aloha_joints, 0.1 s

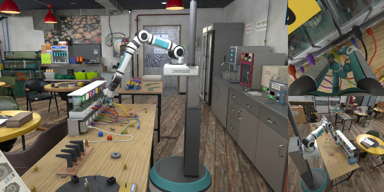R joints -30 62 90 -88 21 -73, 678 255 967, 54 -9 -83, -84 -13 -53, 39, tips 0 28 100, 13 -1 144, 16 22 108, -16 22 108, -13 -1 144. Torso joints 919. Base. Camera 106 2040 1418, 12 -97 -21, -99 -12 -1
[-0.523, 1.079, 1.576, -1.536, 0.361, -1.271, 0.24, 0.000, 0.028, 0.100, 0.013, -0.001, 0.144, 0.016, 0.022, 0.108, -0.016, 0.022, 0.108, -0.013, -0.001, 0.144, 0.919, 0.000, 0.000, 0.000]

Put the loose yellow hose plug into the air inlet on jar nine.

[-0.522, 1.079, 1.577, -1.549, 0.358, -1.262, 0.24, 0.000, 0.028, 0.099, -0.003, 0.001, 0.134, 0.015, 0.022, 0.109, -0.016, 0.022, 0.108, 0.003, 0.001, 0.135, 0.919, 0.000, 0.000, 0.000]
